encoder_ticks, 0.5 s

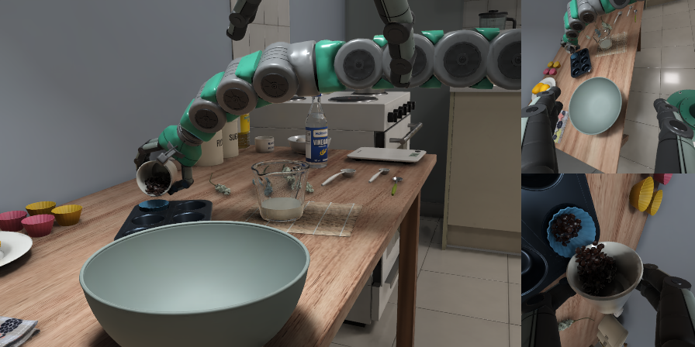R joints 12 28 -8 2 -26 14 15, 1043 -316 848, 70 -27 -66, 71 13 69, 62, tips 0 -43 145, 12 37 146, -12 36 146. L joints 0 3 23 24 0 21 -18, 584 176 1106, 31 -67 -68, -93 -8 -35, 126, tips 0 75 145, 12 -74 147, -12 -74 147. Camera 495 621 1098, 31 -92 -23, -95 -31 -3
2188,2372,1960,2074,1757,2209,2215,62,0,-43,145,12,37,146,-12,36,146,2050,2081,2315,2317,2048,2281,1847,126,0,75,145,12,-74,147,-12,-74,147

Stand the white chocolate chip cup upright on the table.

2179,2388,1975,2038,1837,2255,2255,47,0,-24,142,12,23,144,-12,21,144,2050,2081,2315,2317,2048,2281,1847,126,0,75,145,12,-74,147,-12,-74,147
